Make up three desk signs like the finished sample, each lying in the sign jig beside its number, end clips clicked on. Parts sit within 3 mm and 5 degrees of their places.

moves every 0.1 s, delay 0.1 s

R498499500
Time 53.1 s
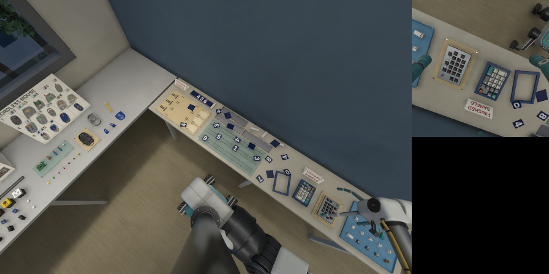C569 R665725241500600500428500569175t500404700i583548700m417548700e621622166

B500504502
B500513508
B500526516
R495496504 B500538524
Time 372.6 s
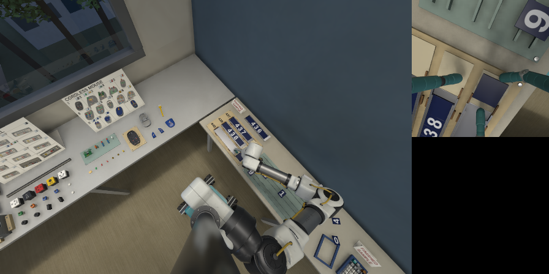C569 R563783325500598518414509449067t500461691i535520692m465520692e624688249

R487500515
R492499509
hold
hold
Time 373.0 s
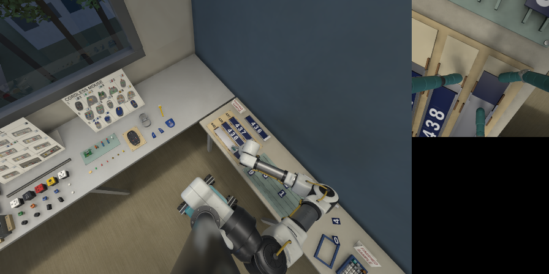C569 R559783329499598519414509449066t500461691i534519692m466519691e621689253

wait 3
R499500500
hold
hold
R496500507
R492500514500501499500
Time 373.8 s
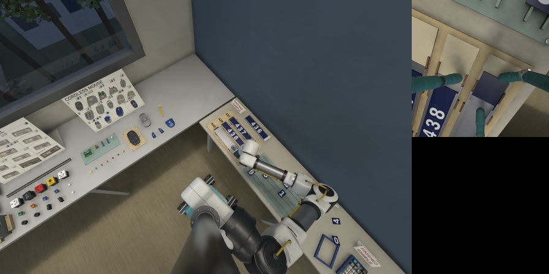C569 R559783329499598519414509449066t500461691i534519692m466519691e621689253

R488500520
R484500522
R483500522i500501500
R484500520
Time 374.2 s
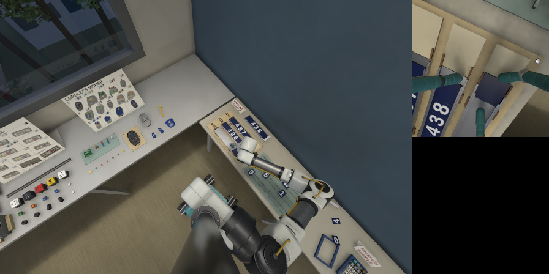C569 R556784335500598519414510450065t500461691i534519692m466519691e618690258

R488499515
hold
Ri500501500
hold
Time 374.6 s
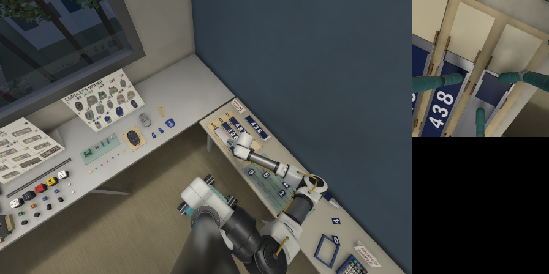C569 R552784340500598519414510450066t500461691i534520692m466519691e614690263

hold
Ri500499500
R499498499
R500496498
R500492498
R500488498
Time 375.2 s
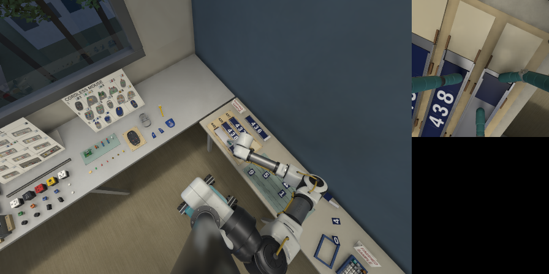C569 R552783340500598519414510450066t500461691i534519692m466519691e614690262

R506486494500502500500t500505487i495498487m504498487
R518487485499506501500
R532489474498512502500t500504487i497498487m503498487e525490469
R546492463497519504500t500504487i497498487m503498487
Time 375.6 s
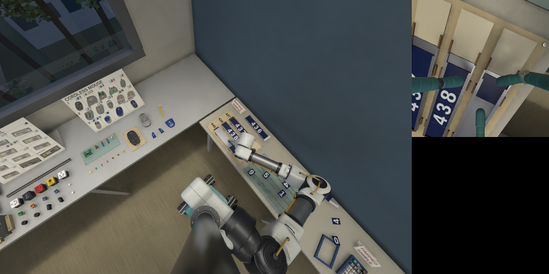C569 R554780338500598519413510452055t500466680i529517681m471517680e617688260

R554494456497526504500t500503495i499499497m501499497
R558497452496531505500t500503499i497498499m503498499
R559499450495534505500t500501498i499499497m501499497
R560500451495537505500t500501498i498499498m502499498
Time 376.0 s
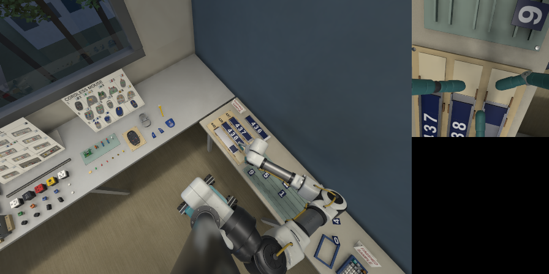C569 R570778325500599516403504475048t500470671i527515673m473515673e626686244

R560501451495539504500t500502499i498499499m502499499
R559503451495541504500t500503498i498499499m503499499e514492438
R559504451495541503500t500502498i498499498m502499498
R559505452495540503500t500498499i502501498m498501498
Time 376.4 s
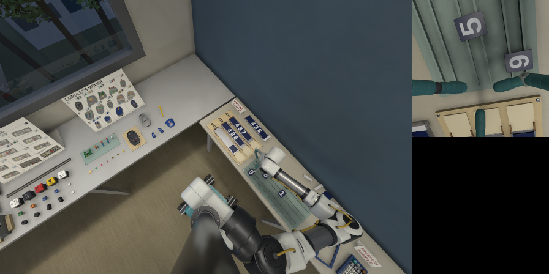C569 R590778309500599511401498517042t500473669i524513670m477514670e632685223

R560506452495539502500
R560508451495537502500
R559510451495535501500
R559511451495531501500e499488456
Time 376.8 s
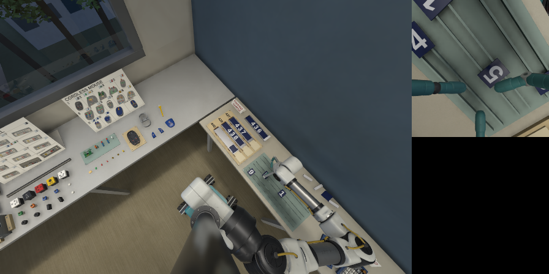C569 R612781292500600505421497561045t500471667i525514668m475515668e634681202

R554512456496526500500e498489463
R545512464497519500500
R530510475498512499500
R516505486
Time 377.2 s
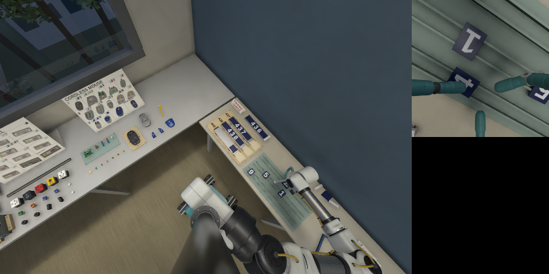C569 R627785279500600501440500580046t500471667i525514668m475515668e634679193

R506501494500503499500
R501499498
hold
R499499500500500500500
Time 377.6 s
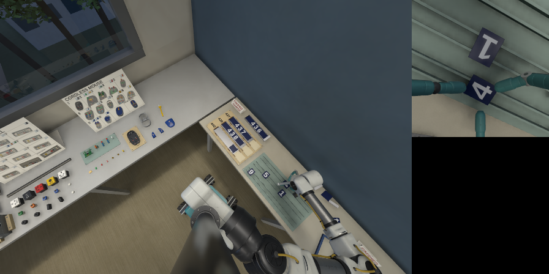C569 R632786275501600500445500583046t500471667i525514668m475515668e633679191

hold
hold
R499504501499498505500
R500509502499497509500
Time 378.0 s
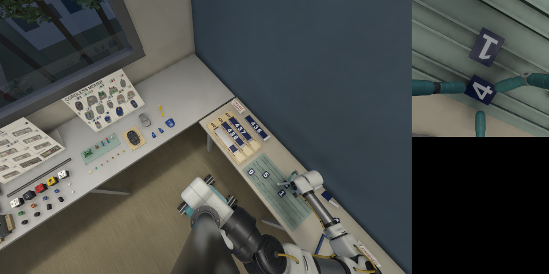C569 R632786275500600500445500583046t500471667i525514668m475515668e633679191

R500512502
R500512502
R498508500500500502500
R498505500
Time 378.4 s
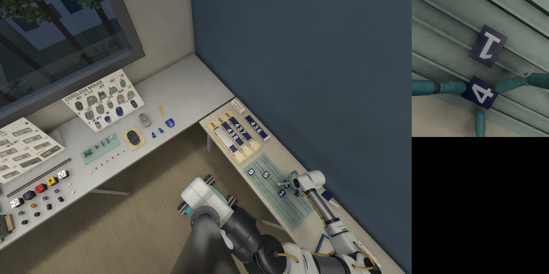C569 R631790276492600499443496582046t500471667i525514668m475515668e633680193

hold
hold
hold
Rt500503500i497499500m503499500
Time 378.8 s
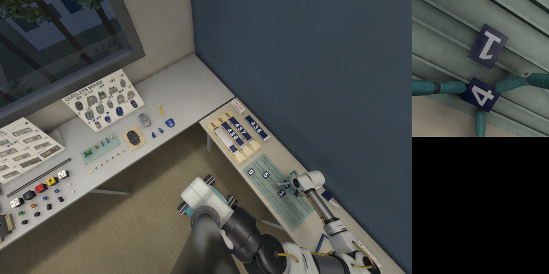C569 R631792276492600499443496582046t500471667i525514668m475515668e633680193

Rt500505500i495498500m504497500
Rt500505500i495497500m504497500
Rt500505500i500499500m501500500
Rt500502499i497498498m503499498
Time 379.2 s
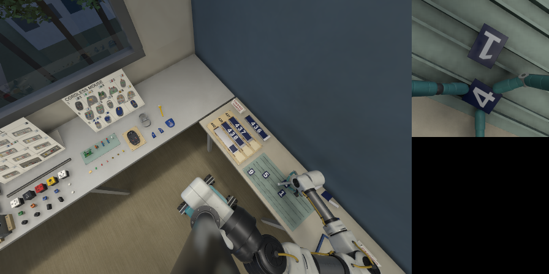C569 R631792276492600499443496582039t500475668i522513668m477513668e633680193

Rt500503498i494497497m506497497
Rt500500499i495498498m505498498
Ri496499498
hold
R499498499
R499496499
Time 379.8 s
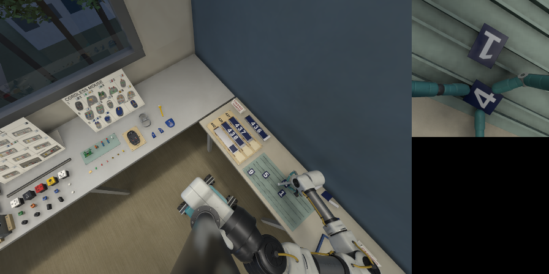C569 R631792276492600499443496582037t500477667i522512668m477512667e633680193

R499493499
R499489500
R499484500m504499499
R499481500t500501499i496499498
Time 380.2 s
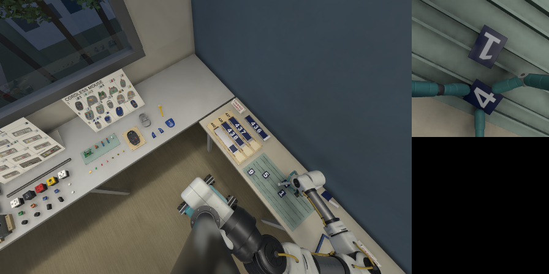C569 R631790276492600499443496582036t500477667i522512667m478512667e633680193

R499484500i495498498m505499498
Rt500502499m505498498
hold
hold
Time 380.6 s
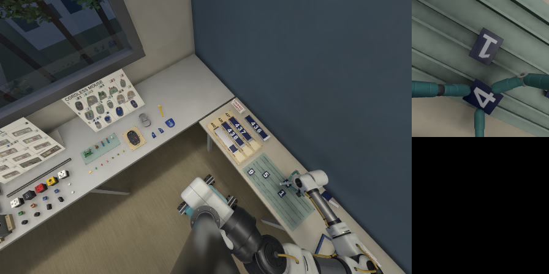C569 R631785276492600499443496582035t500478666i522511667m478511667e633678192

hold
R485496509500494499500
R471493519501488499500
R453492531501477498500e503506528
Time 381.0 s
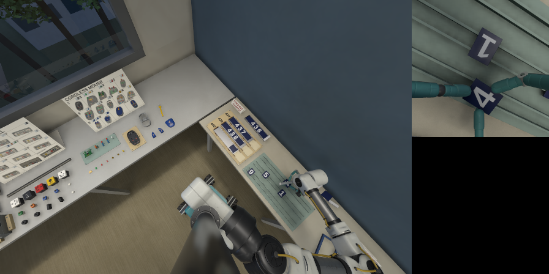C569 R630785277492600499441496581034t500479665i522511667m478511667e633678192

R442493538501469498500e503508539
R436495542501461497500e502509548
R434496543502456497500e500509553
R434498543502453497500e497510557
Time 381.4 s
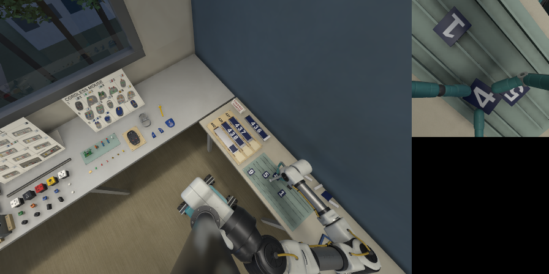C569 R612783289495600498417497556034t500479665i522511667m478511667e634680203

R436499541501452497500
R437501541500452497500
R438502541500452497500
R436505541500452498500
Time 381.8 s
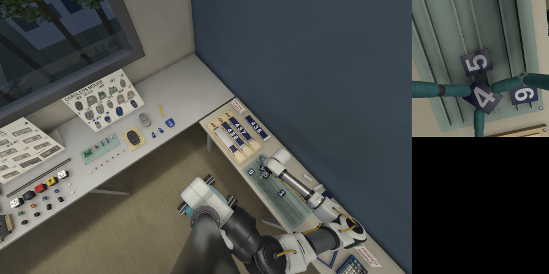C569 R593783302500600497400500505034t500479665i522511667m478511667e633683223

R435505542499452498500
R433507543499455498500
R435509542499460498500
R443510536499470498500e466505558
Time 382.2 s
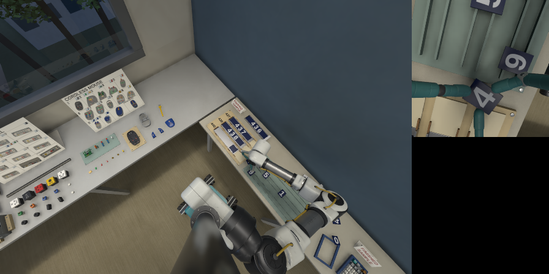C569 R573785315503600497411502455034t500479665i522511667m478511667e625686246

R455510528499479499500
R472507517500488499500
hold
R495501502
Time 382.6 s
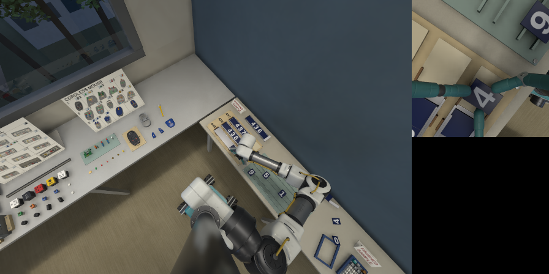C569 R560789323506600497424502435034t500479665i522511667m478511667e616688261

hold
hold
R499501500498500504500
R499503500497501507500
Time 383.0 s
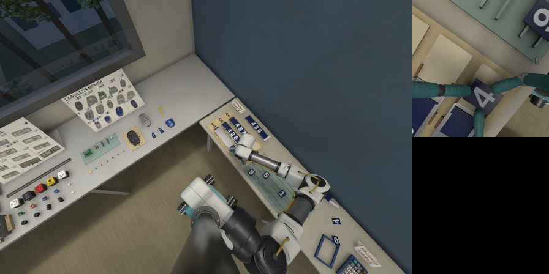C569 R559789324505600497425502434034t500479665i522511667m478511667e615688262

R499505500497501507500
R499504500
R499502500499500502500
R500501501500500500500
